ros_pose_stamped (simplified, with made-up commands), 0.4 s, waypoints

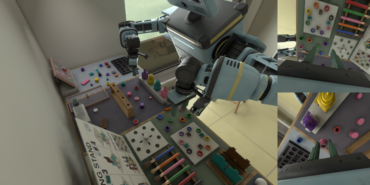R 417 -148 92, 1 0 -100, 51 86 1, 27. L 410 303 172, 0 0 -100, 100 10 0, 48. Base. Camera 728 602 666, -30 -67 -68, -90 43 -3
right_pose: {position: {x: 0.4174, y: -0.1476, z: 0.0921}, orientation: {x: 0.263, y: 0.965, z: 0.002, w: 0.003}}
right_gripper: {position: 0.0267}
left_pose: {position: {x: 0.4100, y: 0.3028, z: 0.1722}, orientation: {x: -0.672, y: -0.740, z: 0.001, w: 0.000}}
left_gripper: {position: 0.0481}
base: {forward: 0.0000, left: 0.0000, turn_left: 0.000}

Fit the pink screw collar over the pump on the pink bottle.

right_pose: {position: {x: 0.3937, y: -0.0879, z: 0.1262}, orientation: {x: -0.020, y: 1.000, z: 0.002, w: -0.002}}
right_gripper: {position: 0.0169}
left_pose: {position: {x: 0.4101, y: 0.3029, z: 0.1720}, orientation: {x: -0.673, y: -0.740, z: 0.001, w: 0.000}}
